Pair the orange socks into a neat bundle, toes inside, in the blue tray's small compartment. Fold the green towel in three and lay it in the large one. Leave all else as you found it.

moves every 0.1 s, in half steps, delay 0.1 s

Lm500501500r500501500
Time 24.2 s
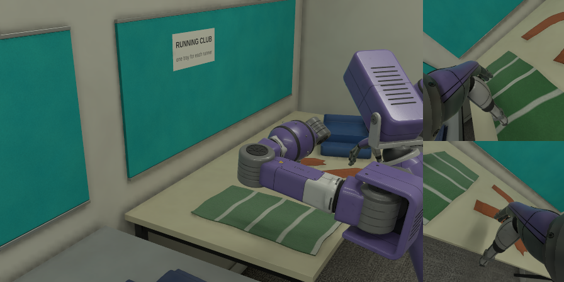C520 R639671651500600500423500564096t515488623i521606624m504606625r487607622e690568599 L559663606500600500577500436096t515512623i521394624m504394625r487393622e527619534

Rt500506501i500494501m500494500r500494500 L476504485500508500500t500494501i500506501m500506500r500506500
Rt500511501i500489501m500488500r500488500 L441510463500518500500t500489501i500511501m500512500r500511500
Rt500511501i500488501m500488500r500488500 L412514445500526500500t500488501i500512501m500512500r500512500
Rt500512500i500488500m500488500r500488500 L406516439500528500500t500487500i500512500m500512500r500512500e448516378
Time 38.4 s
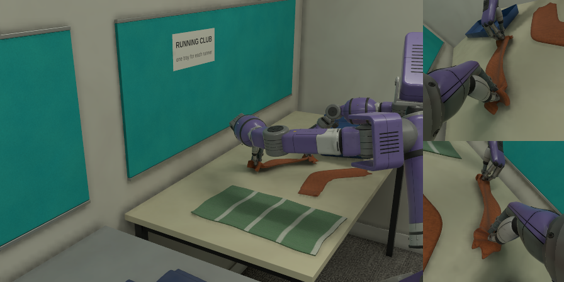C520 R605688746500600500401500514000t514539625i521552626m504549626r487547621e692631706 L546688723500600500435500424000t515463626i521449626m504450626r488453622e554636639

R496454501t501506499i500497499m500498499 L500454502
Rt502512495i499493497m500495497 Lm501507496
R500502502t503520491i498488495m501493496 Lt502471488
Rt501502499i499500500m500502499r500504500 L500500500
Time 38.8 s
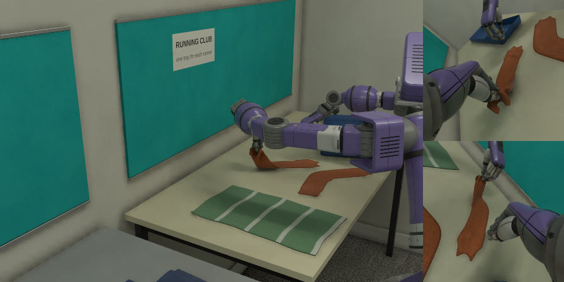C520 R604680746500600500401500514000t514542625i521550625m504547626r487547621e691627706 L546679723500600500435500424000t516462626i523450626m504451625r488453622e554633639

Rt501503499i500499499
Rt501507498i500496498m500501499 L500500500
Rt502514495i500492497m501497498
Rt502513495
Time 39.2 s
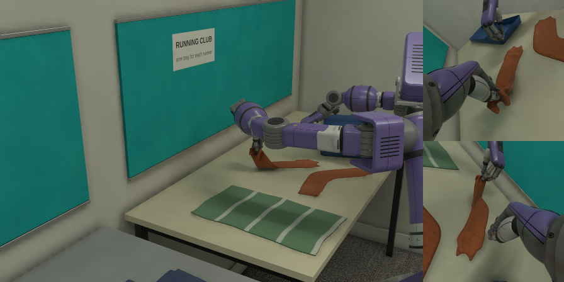C520 R604679746500600500401500514000t514542625i521551626m504550625r487551621e691627706 L546679723500600500435500424000t516462626i523449626m504451625r488453622e554633639

Rt501505499i500496499m500499500
Rt501502499i499498499
Rt501502499
Rt501502499m500500499
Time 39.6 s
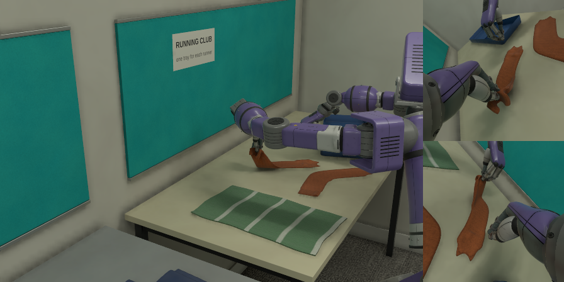C520 R604679746500600500401500514000t514542624i521552626m504550625r487551621e691627706 L546679723500600500435500424000t516462626i523449626m504451625r488453622e554633639

Rt501503498m500499499
Rt501504498i500497499
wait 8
R493510479500494500500t501503499i500498499m501500500r500501500
R487520461500486500500t500494501i500507501m500508501r500508501
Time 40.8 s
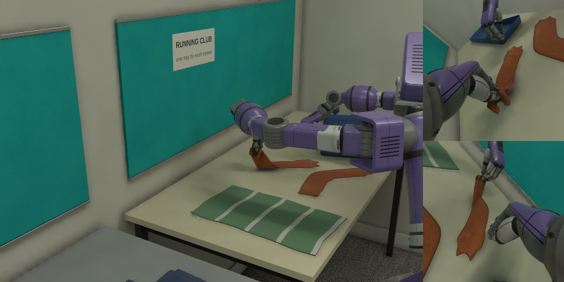C520 R604680744500600500401500513000t514542624i522551626m504550625r487551621e691627706 L546679723500600500435500424000t516462626i523449626m504451625r488453622e554633639

R487540463500486500500t500481501i501518502m500519501r500518501
R491554479500492500500t500475500i500523500m500522500r500522500
R497566490i500518499r500515499
R499560496i499509499m500509500r500509499
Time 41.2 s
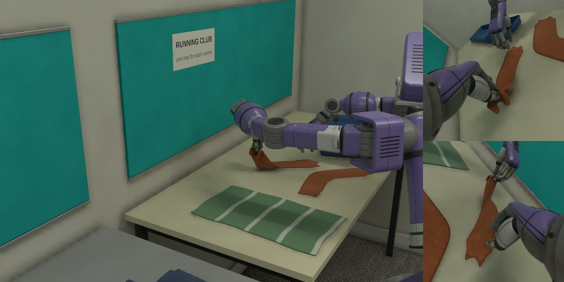C520 R602690739500600500400500506038t514520624i522574626m504572625r487573622e691633706 L546679723500600500435500424000t516462626i523449626m504451625r488453622e554633639

R500538500
Rt501500500
hold
R500500500
hold
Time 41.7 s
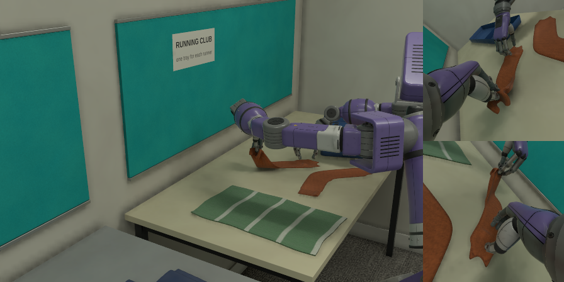C520 R602695739500600500400500506044t515517624i521577626m504576625r487577621e690636705 L546679723500600500435500424000t516462626i523449626m504451625r488453622e554633639

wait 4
R500502500
R500514500
R500530500e494510497
R500538500
R500534500
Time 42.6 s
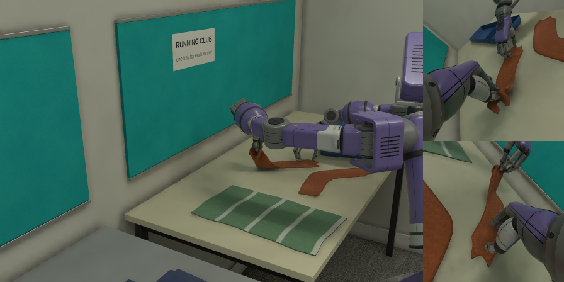C520 R602699739500600500400500506044t515517624i521577626m504576625r487577621e690637705 L546679723500600500435500424000t516462626i523449626m504451625r488453622e554633639

R500522500
hold
Rm500501500
Ri500500499
Rt500500501m500502500
hold
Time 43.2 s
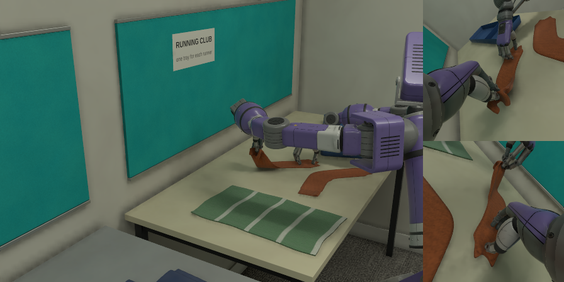C520 R602702739499600500400499506043t515517624i521576625m504576625r487577621e689639705 L546679723500600500435500424000t516462626i523449626m504451625r488453622e554633639

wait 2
Rt500501501i500501501
R498508498t500505500i500496501m500496501r500495500
Rt500506499
R496508501t500507499i500494500m500495500r500495500
